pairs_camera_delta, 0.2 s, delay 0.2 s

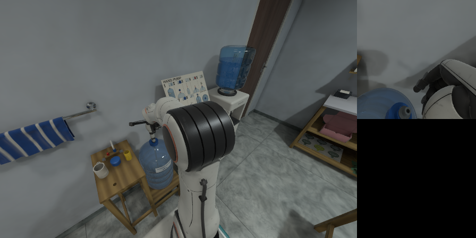R -181 107 836, 1 80 59, -26 -57 78, 61, tips 20 13 180, 29 125 182, 7 64 144, -14 57 93, -31 55 85. Base. Camera 698, 0 -80 -60

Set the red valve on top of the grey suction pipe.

position x=+0 y=+0 z=+0 grip=+38 thumb thumb_x=+1 thumb_y=-28 thumb_z=-5 index index_x=-7 index_y=+23 index_z=-6 middle middle_x=+1 middle_y=-2 middle_z=-38 ring ring_x=+0 ring_y=+0 ring_z=+0 little little_x=+0 little_y=+0 little_z=+0 | base forward=+0 left=+0 turn_left=+0.0
